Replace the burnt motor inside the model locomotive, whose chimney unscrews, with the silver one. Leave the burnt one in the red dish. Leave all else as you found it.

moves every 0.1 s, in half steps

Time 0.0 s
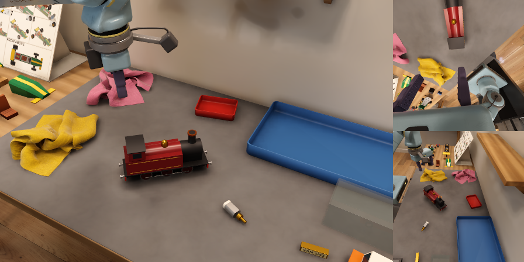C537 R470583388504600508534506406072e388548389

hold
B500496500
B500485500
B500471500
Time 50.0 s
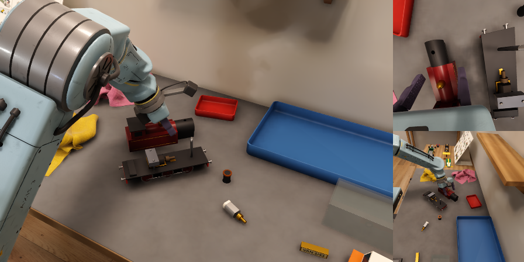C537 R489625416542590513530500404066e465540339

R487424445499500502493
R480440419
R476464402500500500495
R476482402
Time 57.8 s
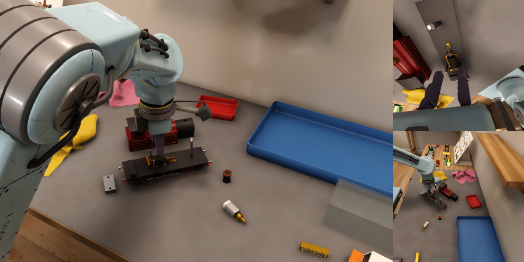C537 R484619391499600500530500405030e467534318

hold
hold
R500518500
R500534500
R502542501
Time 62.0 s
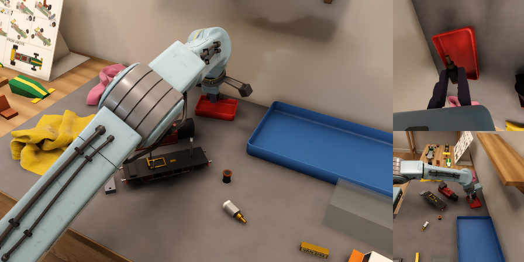C537 R516628454512591539473541413019e483569358

R503542503
R502532501
R500518500
hold
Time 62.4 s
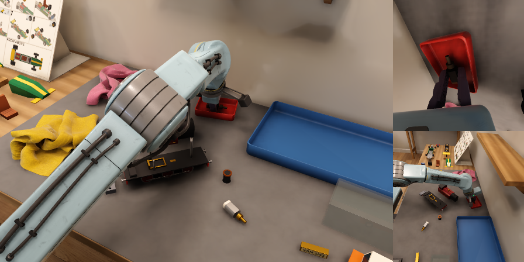C537 R516636454511591539473540413019e485572359

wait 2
R500500500
R500504500
R500508500
R500508500
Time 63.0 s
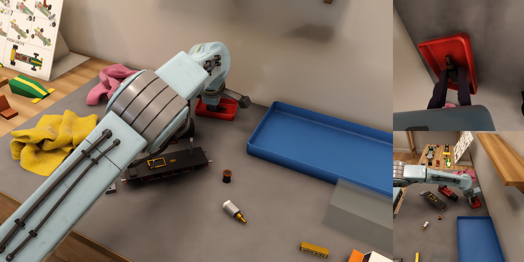C537 R516636454511591539473540413019e485572359

R500500500
hold
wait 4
R500500500500500500510
R500500500500500500507
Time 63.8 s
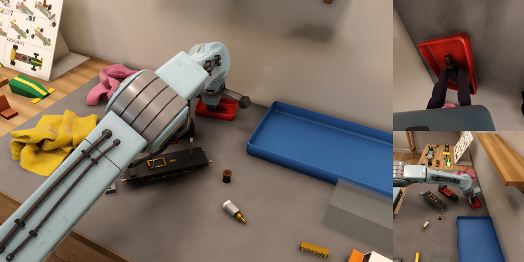C537 R516636454511591539473540413023e485572359

hold
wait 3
R502498501
hold
hold
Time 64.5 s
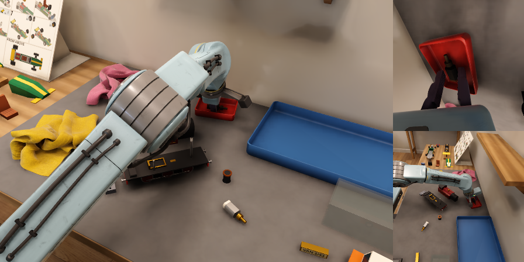C537 R516636454511591539473540413026e485572359

hold
R499474497
R498446493500502500500
R501422475501506498500
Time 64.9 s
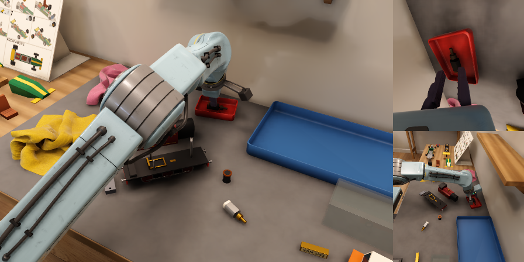C537 R516628453512591539472541413026e483569358

R504418452501510496503
R506432421501516496503
R505460401501522496500
R506478388500524496500
